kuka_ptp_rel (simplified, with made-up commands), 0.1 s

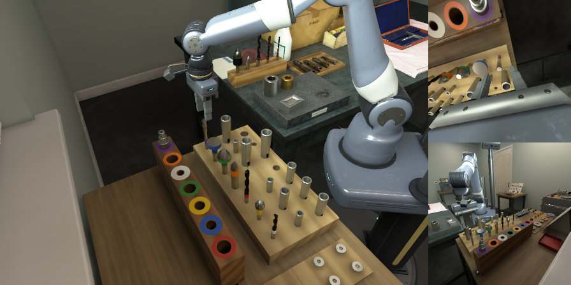R joints -2 34 73 0 72 -34, 557 21 981, 1 1 -100, 58 -81 0, 45. Torso joints 460. Base. Camera 387 722 1506, 15 -73 -67, -99 -15 -6

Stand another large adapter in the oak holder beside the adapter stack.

PTP_REL {A1 1.22, A2 -1.66, A3 3.55, A4 0.01, A5 -1.88, A6 -1.23}
